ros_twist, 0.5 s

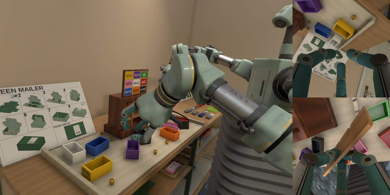R 522 -224 255, 21 17 -96, -92 -30 -26, 2, tips 0 -12 147, 5 5 146, -6 5 145. L 522 381 240, 55 -31 -77, -45 67 -59, 24, tips 0 20 147, 17 -10 147, -17 -10 147. Base. Camera 388 837 456, 22 -95 -24, -97 -24 9

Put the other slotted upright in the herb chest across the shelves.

right_twist: {linear: {x: -0.060, y: 0.199, z: -0.053}, angular: {x: -0.93, y: -0.89, z: 0.72}}
right_gripper: {position: 0.004}
right_thumb: {thumb_x: 0.000, thumb_y: 0.000, thumb_z: 0.000}
right_index: {index_x: 0.000, index_y: 0.000, index_z: 0.000}
right_middle: {middle_x: 0.000, middle_y: 0.000, middle_z: 0.000}
left_twist: {linear: {x: 0.000, y: 0.001, z: 0.000}, angular: {x: 0.00, y: 0.00, z: 0.00}}
left_gripper: {position: 0.023}
left_thumb: {thumb_x: 0.000, thumb_y: 0.000, thumb_z: 0.000}
left_index: {index_x: 0.000, index_y: 0.000, index_z: 0.000}
left_middle: {middle_x: 0.000, middle_y: 0.000, middle_z: 0.000}
cmd_vel: {linear: {x: 0.000, y: 0.000}, angular: {z: 0.000}}
